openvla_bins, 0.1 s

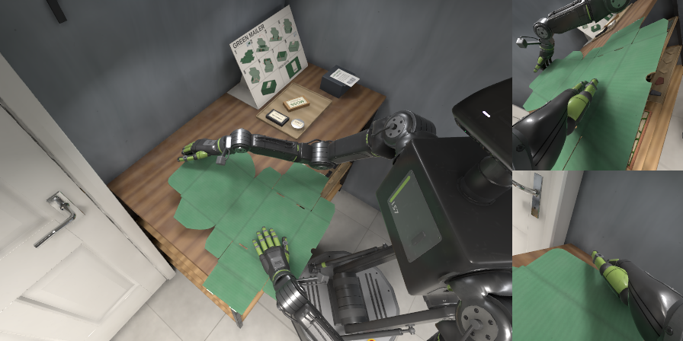R -222 -20 1053, -40 62 67, -86 -51 -5, 0, tips 65 96 80, 22 67 98, 5 70 104, -13 65 98, -30 58 85. L 64 299 944, -6 40 91, 27 89 -37, 32, tips 56 -104 74, 27 -144 96, 4 -156 99, -18 -146 96, -40 -123 85. Base. Camera 1770, 0 -58 -82

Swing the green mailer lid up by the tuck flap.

128 128 128 128 128 128 1 128 128 128 128 128 128 128 128 128 128 128 128 128 128 128 128 129 129 128 128 128 75 128 128 128 128 128 128 128 128 128 128 128 128 128 128 128 128 128 128
